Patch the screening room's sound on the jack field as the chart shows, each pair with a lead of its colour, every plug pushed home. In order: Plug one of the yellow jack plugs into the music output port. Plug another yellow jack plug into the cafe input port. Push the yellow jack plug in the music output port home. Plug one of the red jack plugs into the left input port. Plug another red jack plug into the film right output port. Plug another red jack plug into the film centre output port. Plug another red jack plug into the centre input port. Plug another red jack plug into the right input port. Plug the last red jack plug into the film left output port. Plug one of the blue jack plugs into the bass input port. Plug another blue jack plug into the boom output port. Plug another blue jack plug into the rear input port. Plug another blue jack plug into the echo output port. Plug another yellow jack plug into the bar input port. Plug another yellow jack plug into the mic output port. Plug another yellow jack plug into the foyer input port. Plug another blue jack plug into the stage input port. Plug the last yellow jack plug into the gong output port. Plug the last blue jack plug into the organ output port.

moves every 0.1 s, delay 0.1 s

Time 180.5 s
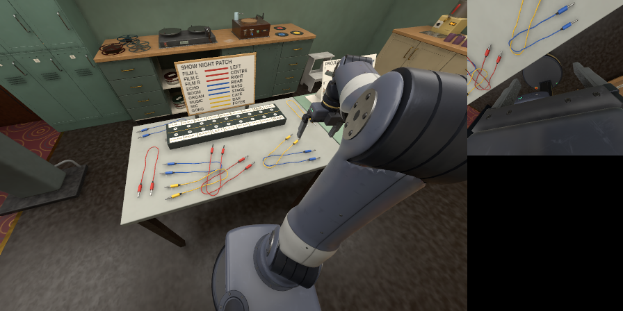C552 R575603354500600499600500503110e544524278 E498552

hold
R500497500
R500491500e500491500
R500483499e500482500
R500477499e500478500
R500473499e500479499
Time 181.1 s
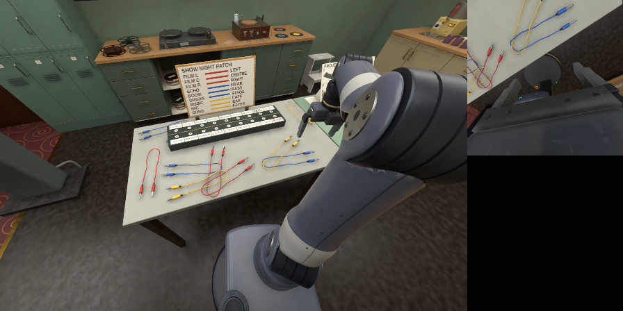C552 R575602354500600499600500503110e544523278 E498552

R500476500e500480499
R501480500e500480500
R501481500e500479500
R500480499e500479500
R500483499e500480501
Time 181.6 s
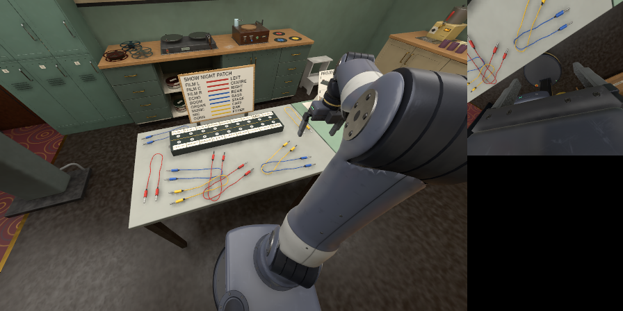C552 R575601354500600499600500503110e544523278 E498552

R500490499e500485501
hold
R500500500
hold
hold
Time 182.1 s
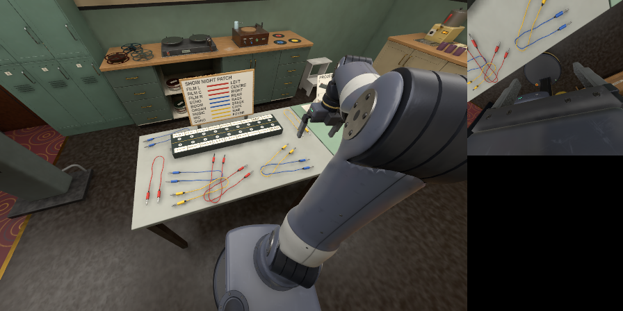C552 R575603354500600499600500503110e544524278 E498552

hold
B501504503
B503514509
B505527518
B508539527
B509548534
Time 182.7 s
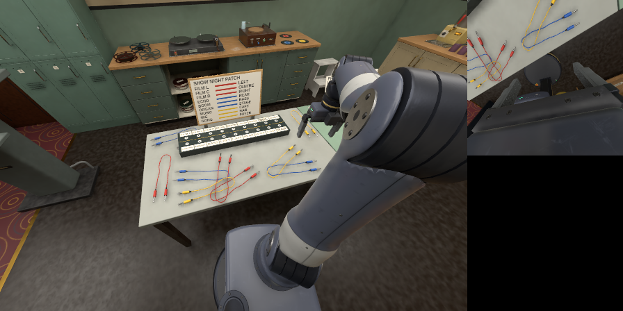C551 R575603354499600499600501503110e543524278 E498552

B510556539
B511560542
B511560542
B510557540
B510552536
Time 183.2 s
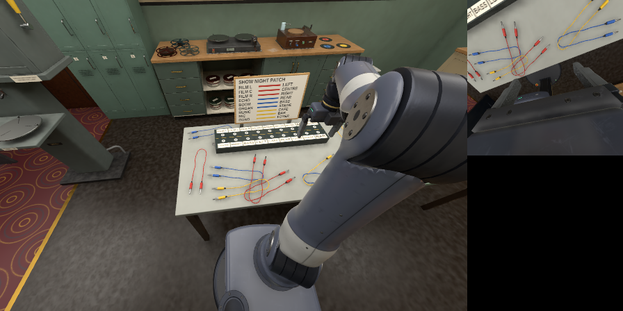C552 R575603354500600499600500503110e544524278 E498552

B509543530
B506532523
B504520515
hold
hold
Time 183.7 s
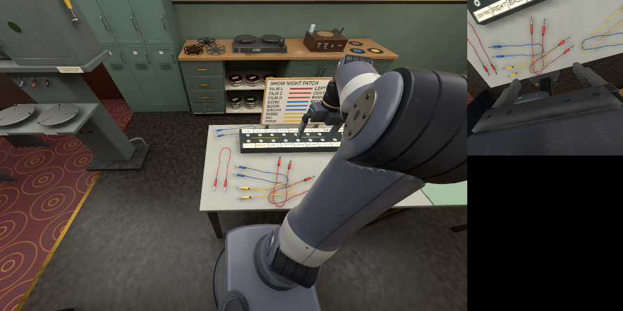C552 R576603354500600499600500503110e545523278 E498552

hold
hold
hold
E488497
E462491
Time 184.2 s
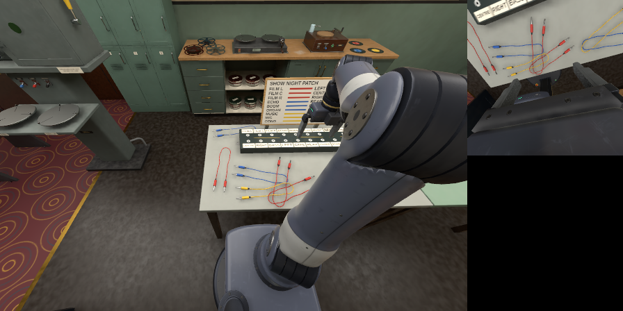C551 R574603354500600499600500504110e543524278 E498552

E430484
E407479
E403478
E420482
hold
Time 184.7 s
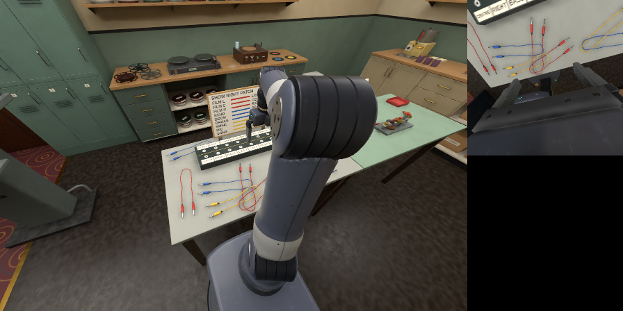C546 R515605373500600499589500545110e518526291 E473546

hold
hold
hold
R501500500
hold
hold
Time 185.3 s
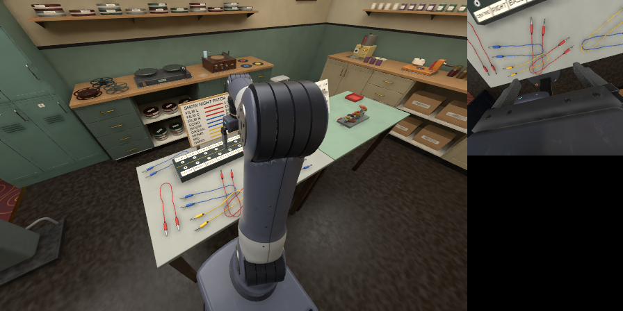C545 R503605373500600499585500552110e513526292 E469545

R497499497501504503460
R493499493501509507460
R488500487501515513460
R481501482500521518460
R475506475498524521460
R472512470494525521460
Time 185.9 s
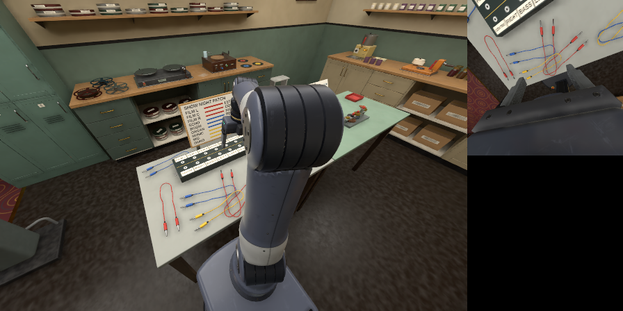C545 R496606367479598503594520528076e515525283 E469545

R470520468489526520460
R471527468485525518467
R473534469481523516500
R476538472479522514500
R479543475476521511500
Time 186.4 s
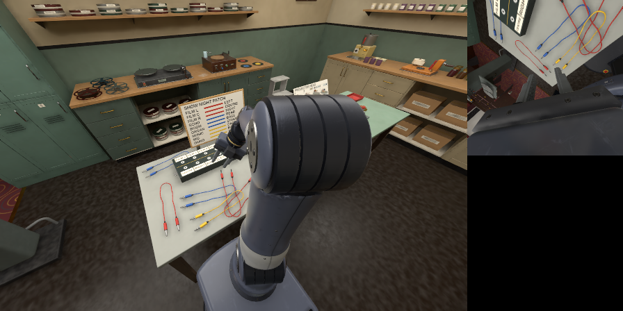C545 R481620350448585497583550474031e515524282 E469545

R483546477474519508500
R486549481473518505500
R488549485474517503500
R490551486474517502500
R492551488475516500500
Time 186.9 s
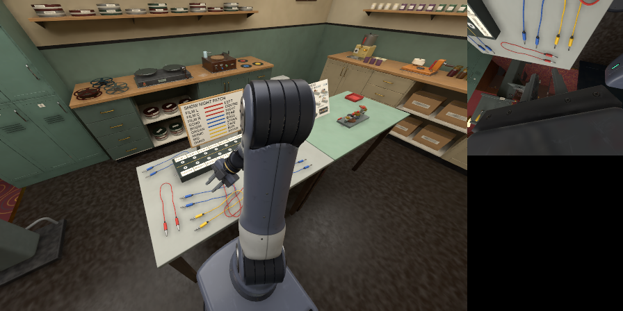C545 R472646339435573479559532426029e513533311 E469545

R495549492477514499500
R496545493480512498500
R498535495486509498500
R499522496492505499500
R500511498
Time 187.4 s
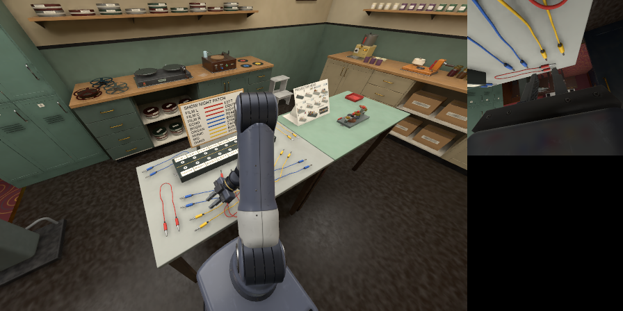C545 R469668335430565469542502409029e512547333 E469545

hold
hold
R500500500500500500500
hold
hold
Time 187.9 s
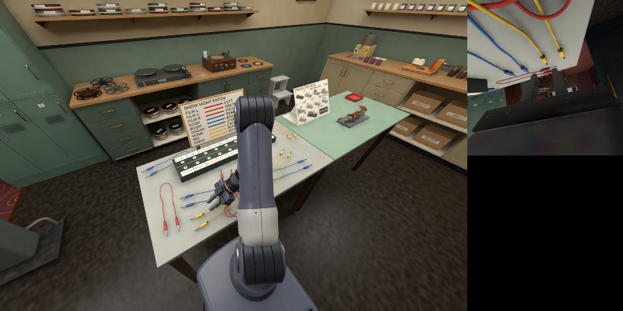C545 R469672335430564469540499408029e512550337 E469545

hold
hold
R501499499
hold
hold
R500499499
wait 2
R494502497500500500497
R487506494
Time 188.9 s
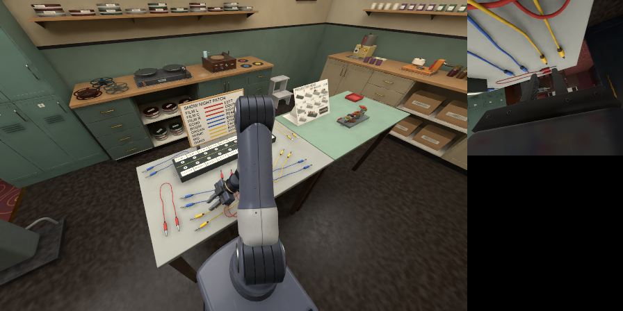C545 R468672334430564469540499408027e511550337 E469545

R480511490500499500500
R476515489500498500500
R476520489500498500500
R481523491
R487521493
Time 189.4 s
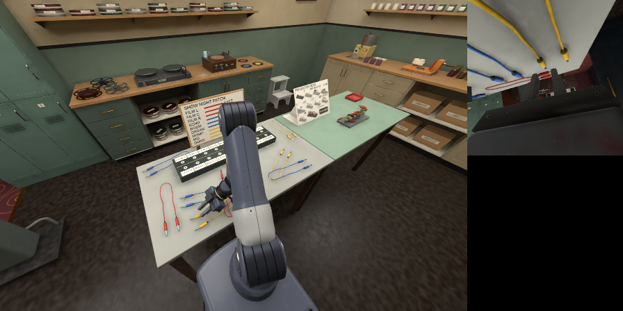C545 R457681329431564467542498409026e499559342 E469545

R493516496
R498510498
R500505499
hold
hold
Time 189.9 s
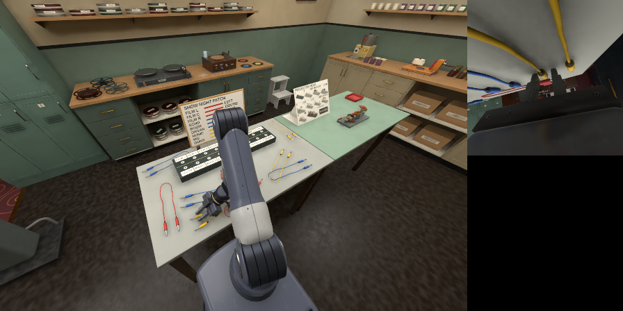C545 R455686328431564467542499409026e496563345 E469545

hold
R500501500500500500474
hold
hold
R500501499
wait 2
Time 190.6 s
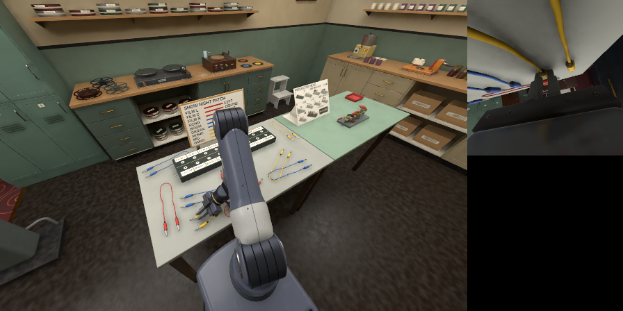C545 R455686328431564467542499409013e496564345 E469545

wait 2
R501495500
R503487501
R506473502503499500500
R509462504506499501500
R511454506510498502500
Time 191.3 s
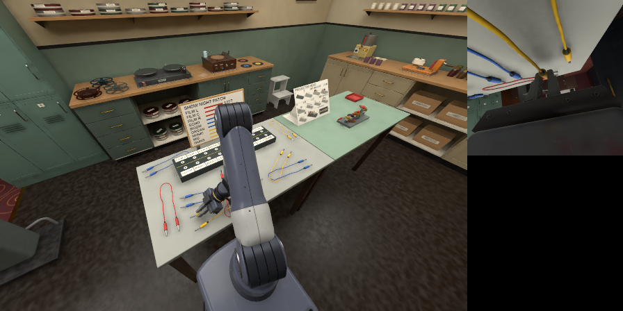C545 R457676329431565470543503410013e500553337 E469545

R514450507514498502500
R517450509519499501500
R519451511522499501500
R523453513523500500500
R527455515524501499500
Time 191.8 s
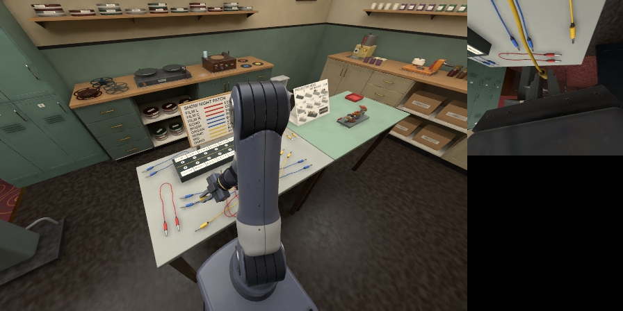C545 R467649335430571493544536418013e512530304 E469545

R532458517524503497500
R536461520524504495500
R540465522523504493500
R542470523521505491500
R545475524519505490500
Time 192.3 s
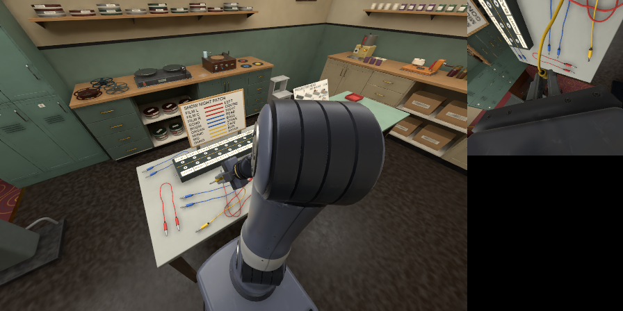C545 R484630345437573526545562436012e516524276 E469545

R549479525517504488500
R551484525514503486500
R552488525512502485500
R553492526510501484500
R553494526508499483500
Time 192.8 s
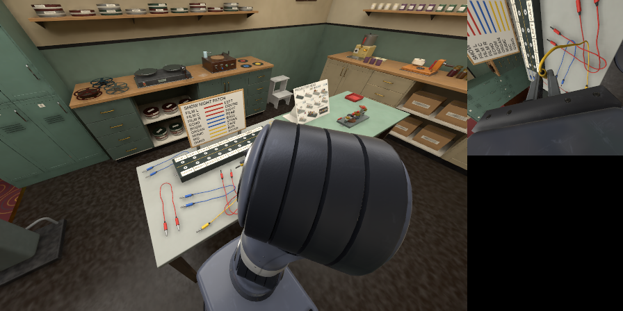C545 R514620359458575551559565453012e513524267 E469545

R552491525507499484500
R552487525507501486500
R549482524507503489500
R548477524507505490500
R548474523507505491500
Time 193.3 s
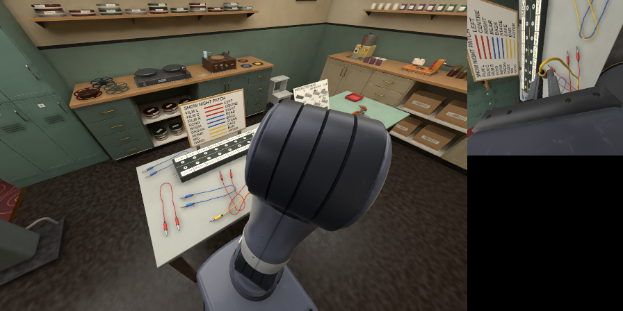C545 R542611372478575562573555459012e516524273 E469545

R547473522506505492500
R546472522506505492500
R545471523507505491500
R544470522507504491500
R545469522507503491500
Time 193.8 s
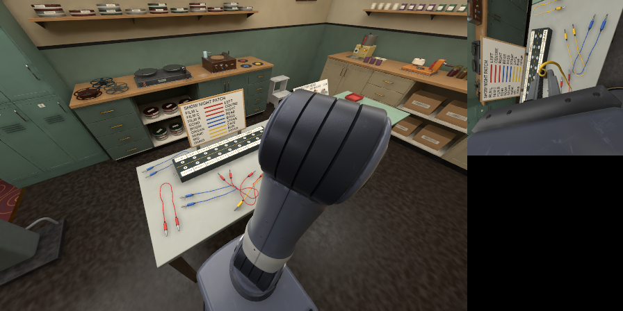C545 R567596384495569572578548459012e521524280 E469545

R544470522506503492500
R544469523506503491500
R542469523506502491500
R541470524506502490500
R541470525506502490500
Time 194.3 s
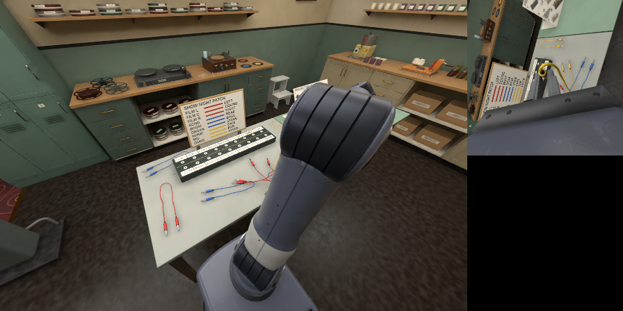C545 R588581396507562578583540461012e528526287 E469545

R539470526506501490500
R535472528505500489500
R530476528505499489500
R521483524504498491500
R512489516502499494500
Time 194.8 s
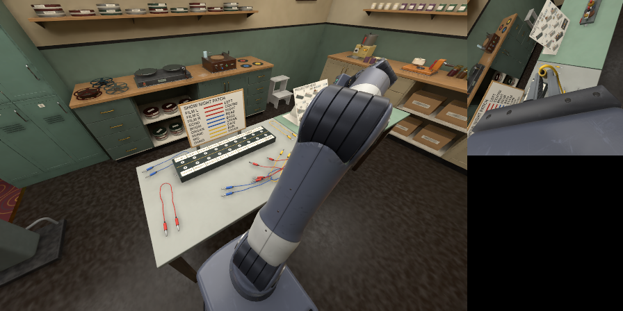C545 R608566412518552584590526465012e540532300 E469545

R504494508501500497500
R500498502501500499500
hold
hold
hold
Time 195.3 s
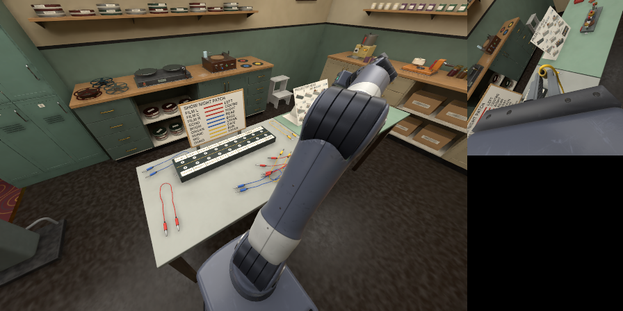C545 R610565414519550584591524465012e541533301 E469545

R499499499
hold
R498499499
hold
hold
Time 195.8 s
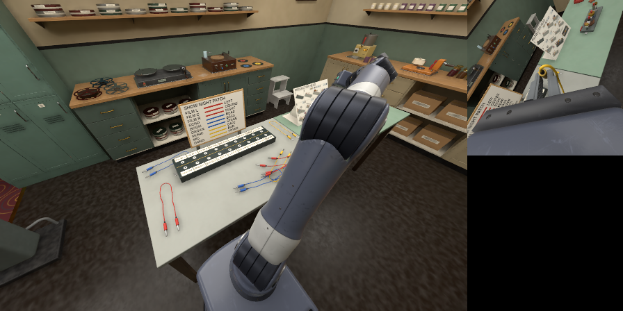C545 R609565414519550584591524465012e541532301 E469545

hold
hold
hold
hold
R499499499498498497500
R498500499496496494500
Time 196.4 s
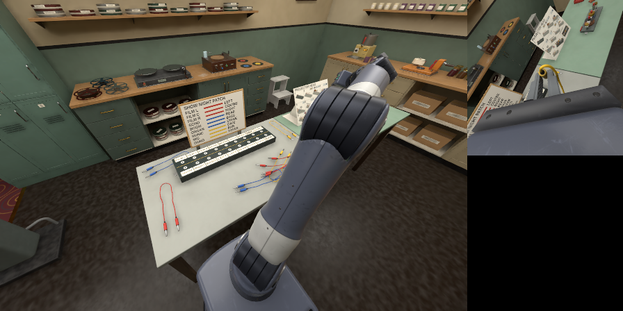C545 R609565414519550584591524465012e541533301 E469545

R496501498493493491500
R495502496491490488500
R495501496489488486500
R494502496488487485500
R494502495487486485500
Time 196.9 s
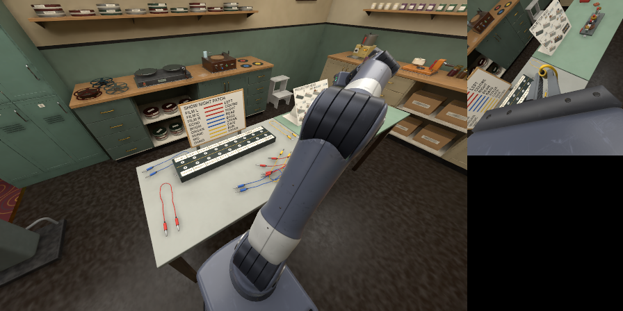C545 R607566413516560578598499480012e542533303 E469545

R495502495487486485500
R495502495487487486500
R495502495487487486500
R495502495487486486500
R495502494487486487500
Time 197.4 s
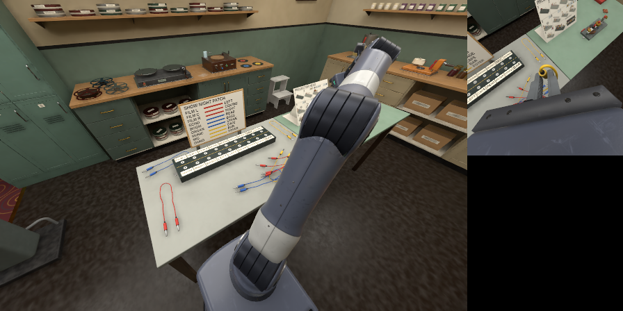C545 R605568410515573566595471510012e543535306 E469545

R495502494486486487500
R495501494486486487500
R495501495486486487500
R495501494486486488500
R496502494486487489500
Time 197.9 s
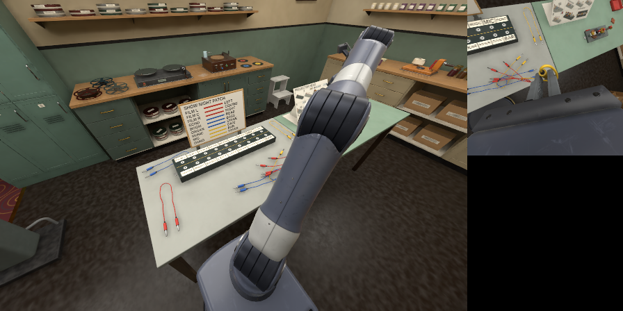C545 R602569407519585550578457544012e543537311 E469545

R496501495487488490500
R497500496490491493500
R498500497493495496500
hold
R499499499499499499500
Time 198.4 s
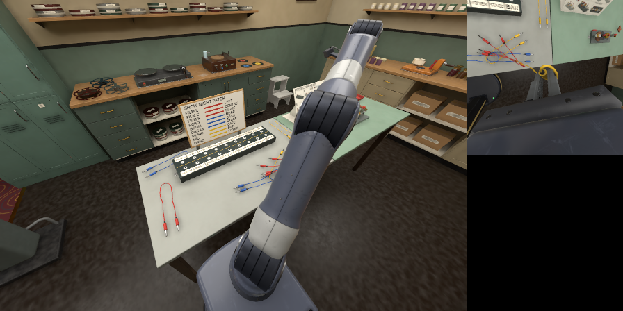C545 R601569405523590537563458565012e543540315 E469545

hold
hold
hold
hold
hold
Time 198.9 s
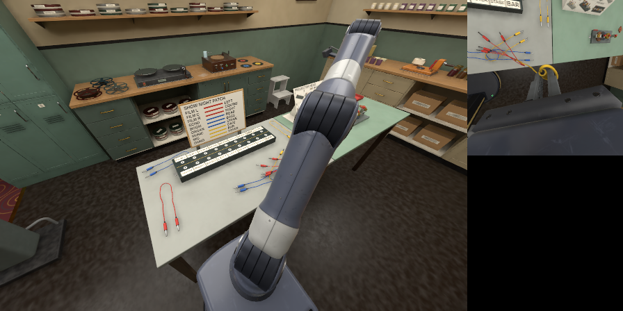C545 R601569405523590536563458565012e543540315 E469545

R498505498
R497511496
R493519492
R490525487
R485528482
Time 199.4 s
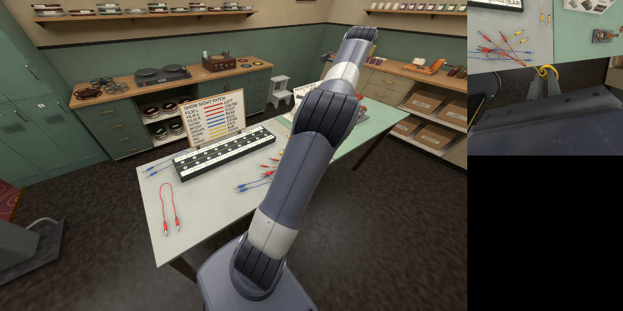C545 R599576403523590536563458565012e539535309 E469545

R482526478
R479524474
R478521472
R477518471500500500500
R476517470
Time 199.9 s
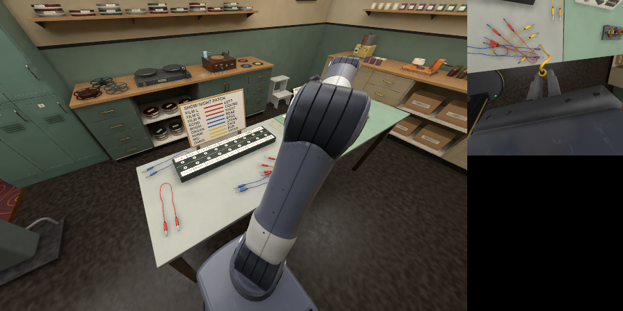C545 R589590390523590537563457565012e529528295 E469545

R476515469
R476514469
R476513468
R476512468
R476510469
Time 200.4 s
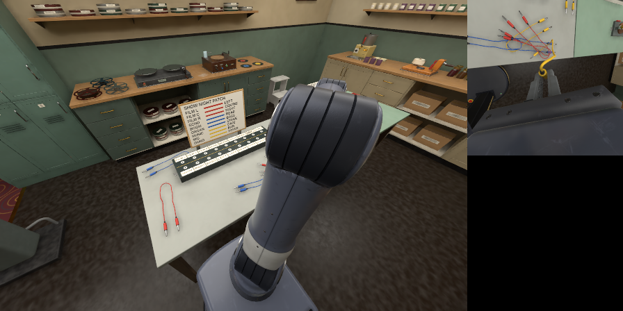C545 R576598373524590537563457565012e519524278 E469545

R478509472
R483507478
R490505486
R495502494
hold
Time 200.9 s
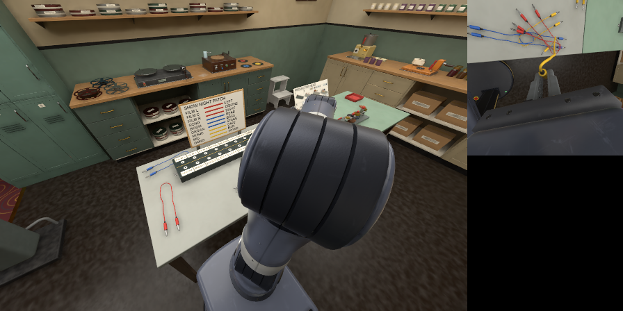C545 R567602361524590537563457565012e514524269 E469545

R500500500
hold
hold
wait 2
R501500501
hold
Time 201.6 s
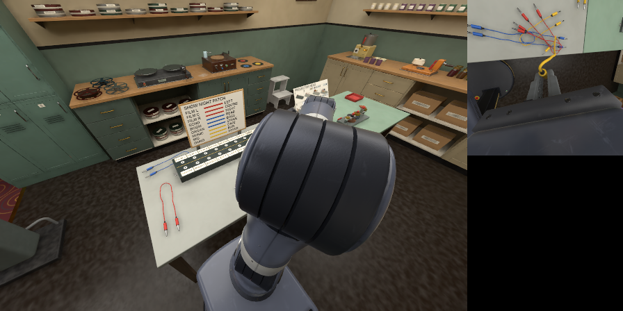C545 R567602361523590537563457565012e513524269 E469545

hold
hold
R494502499
R487506497
R477511494
R468515492
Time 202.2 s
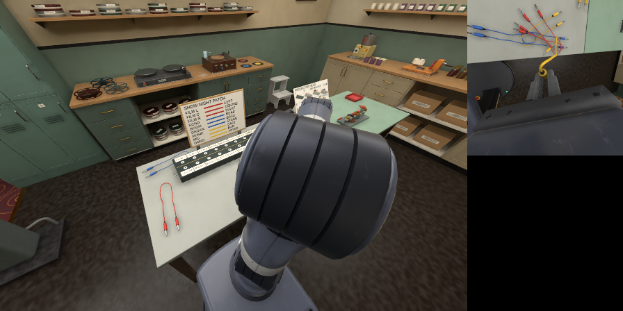C545 R563604360524590537563457565012e512524266 E469545

R462518490
R460520488
R460519487500500501500
R460519486
R460520485
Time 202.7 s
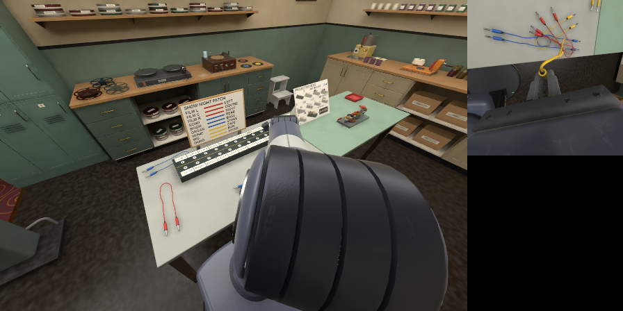C545 R544613355524590537563457565012e512525258 E469545

R460520485
R460520484
R461519484
R462519483
R462519482
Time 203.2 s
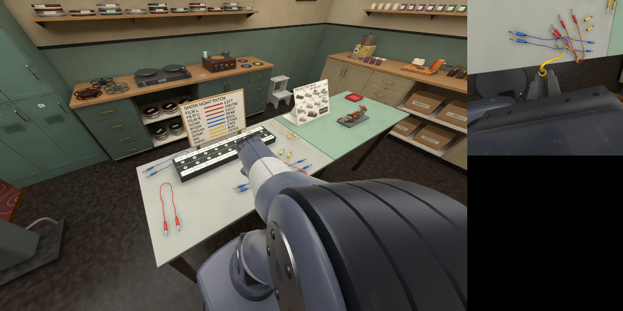C545 R520624345524590537563456565012e520526254 E469545

R464518483
R468516484
R476512487
R485507492
R493504496
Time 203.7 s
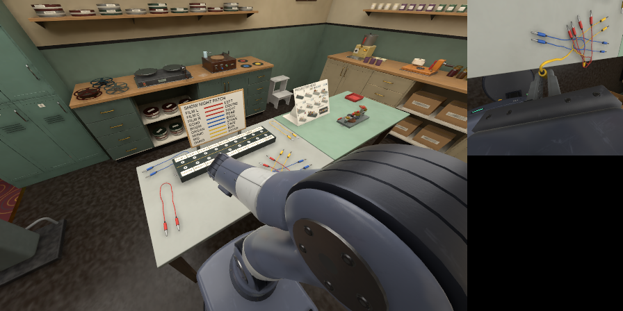C545 R504632337524590537562456565012e524525260 E469545

R498501499499500501500
hold
hold
R506495504502503501500
R514488509503506503500
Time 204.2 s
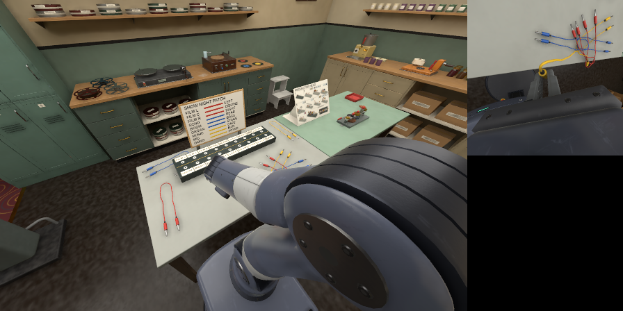C545 R503633336523590536563457565012e524525259 E469545

R523479514505510504500
R531472518507514505500
R537467521507516505500
R540465522507516504500
R541464522507515503500
